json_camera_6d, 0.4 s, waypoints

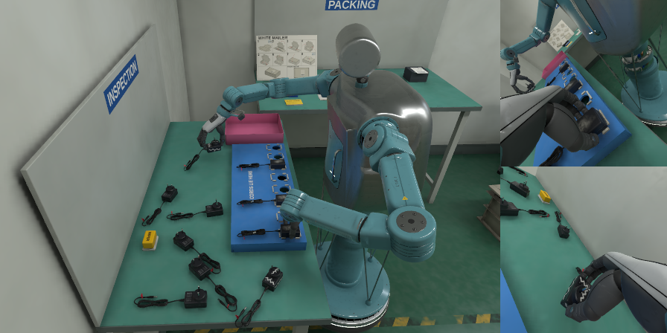R -158 -92 1428, 0 82 57, -92 22 -32, 54, tips 15 11 125, 21 80 125, 4 81 125. L 130 200 1077, 0 82 58, 4 58 -81, 37, tips 15 -20 124, 22 -72 125, 3 -72 125. Base. Camera 838, 0 -82 -57
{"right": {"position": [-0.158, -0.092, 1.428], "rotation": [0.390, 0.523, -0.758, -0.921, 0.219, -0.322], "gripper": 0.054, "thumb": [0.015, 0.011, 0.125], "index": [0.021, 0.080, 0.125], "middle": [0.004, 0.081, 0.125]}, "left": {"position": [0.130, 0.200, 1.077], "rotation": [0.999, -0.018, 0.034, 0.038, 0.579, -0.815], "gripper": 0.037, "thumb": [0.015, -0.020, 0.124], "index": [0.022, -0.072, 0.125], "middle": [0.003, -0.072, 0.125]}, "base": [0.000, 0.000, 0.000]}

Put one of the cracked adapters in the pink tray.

{"right": {"position": [-0.124, -0.175, 1.470], "rotation": [0.438, 0.509, -0.741, -0.899, 0.251, -0.358], "gripper": 0.039, "thumb": [0.017, 0.042, 0.118], "index": [0.020, 0.060, 0.121], "middle": [0.004, 0.069, 0.123]}, "left": {"position": [0.123, 0.173, 1.061], "rotation": [0.997, -0.038, 0.068, 0.078, 0.571, -0.817], "gripper": 0.061, "thumb": [0.015, -0.006, 0.124], "index": [0.022, -0.087, 0.125], "middle": [0.004, -0.087, 0.125]}, "base": [0.000, 0.000, 0.000]}
